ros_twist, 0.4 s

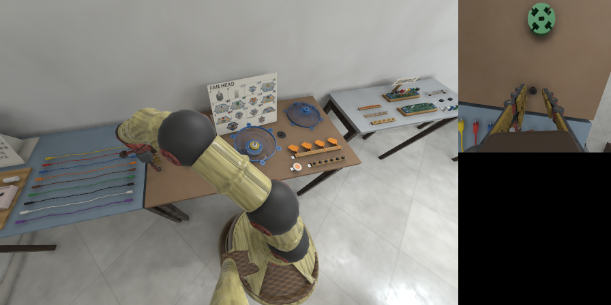R 458 510 50, 0 1 -100, -97 -26 0, 36. Base. Camera 43 188 788, 51 -8 -86, -15 -99 1

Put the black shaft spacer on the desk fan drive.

twist: {linear: {x: 0.006, y: 0.018, z: -0.034}, angular: {x: 0.00, y: 0.00, z: 0.00}}
gripper: {position: 0.036}
cmd_vel: {linear: {x: 0.000, y: 0.000}, angular: {z: 0.000}}
